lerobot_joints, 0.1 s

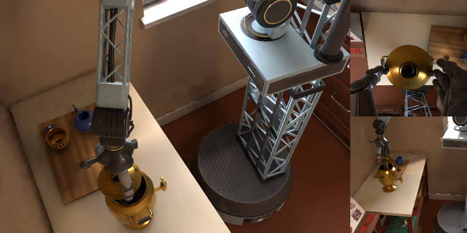R joints 5 49 42 105 126 -43 -31, 681 281 1121, 11 -1 -99, 14 -99 2, 126, tips 0 -75 177, 30 79 178, 0 74 179, -30 79 178. Torso joints 759. Camera 646 802 2077, -17 -56 -81, -94 34 -4
{"j1.pos": 5.1, "j2.pos": 48.9, "j3.pos": 42.0, "j4.pos": 104.7, "j5.pos": 126.0, "j6.pos": -42.7, "j7.pos": -30.6, "grip.pos": 83, "thumb_x.pos": 0.0, "thumb_y.pos": -75.3, "thumb_z.pos": 177.0, "index_x.pos": 30.3, "index_y.pos": 78.8, "index_z.pos": 177.9, "middle_x.pos": 0.0, "middle_y.pos": 74.5, "middle_z.pos": 178.6, "ring_x.pos": -30.3, "ring_y.pos": 79.0, "ring_z.pos": 177.9, "t1.pos": 758.6}

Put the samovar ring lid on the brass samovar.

{"j1.pos": 5.3, "j2.pos": 49.3, "j3.pos": 41.9, "j4.pos": 105.6, "j5.pos": 125.6, "j6.pos": -41.6, "j7.pos": -30.0, "grip.pos": 73, "thumb_x.pos": 0.0, "thumb_y.pos": -54.9, "thumb_z.pos": 179.2, "index_x.pos": 30.3, "index_y.pos": 78.9, "index_z.pos": 177.8, "middle_x.pos": 0.0, "middle_y.pos": 48.1, "middle_z.pos": 180.6, "ring_x.pos": -30.3, "ring_y.pos": 78.9, "ring_z.pos": 177.9, "t1.pos": 758.6}
